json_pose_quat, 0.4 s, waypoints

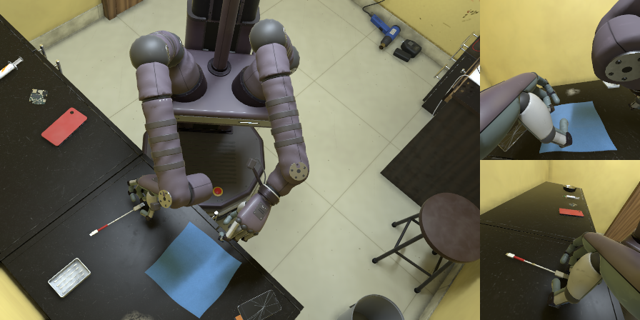R 570 -257 32, 26 -36 -90, -81 -58 0, 19, tips 15 17 122, 15 67 122, 7 35 80, -9 32 70, -23 32 63. L 666 -23 125, 18 -57 -80, -85 32 -42, 19, tips 15 -17 122, 15 -67 122, 7 -35 80, -9 -32 70, -22 -31 63. Camera 1081 -174 1282, -47 16 -87, 4 99 16
{"right": {"position": [0.570, -0.257, 0.032], "rotation": [0.104, 0.866, -0.444, 0.203], "gripper": 0.019, "thumb": [0.015, 0.017, 0.122], "index": [0.015, 0.067, 0.122], "middle": [0.007, 0.035, 0.080], "ring": [-0.009, 0.032, 0.070], "little": [-0.023, 0.032, 0.063]}, "left": {"position": [0.666, -0.023, 0.125], "rotation": [0.076, 0.494, -0.810, 0.307], "gripper": 0.019, "thumb": [0.015, -0.017, 0.122], "index": [0.015, -0.067, 0.122], "middle": [0.007, -0.035, 0.080], "ring": [-0.009, -0.032, 0.070], "little": [-0.022, -0.031, 0.063]}}

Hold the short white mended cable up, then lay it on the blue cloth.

{"right": {"position": [0.562, -0.260, 0.010], "rotation": [0.105, 0.865, -0.448, 0.202], "gripper": 0.012, "thumb": [0.016, 0.023, 0.121], "index": [0.016, 0.062, 0.121], "middle": [0.007, 0.035, 0.079], "ring": [-0.009, 0.032, 0.069]}}
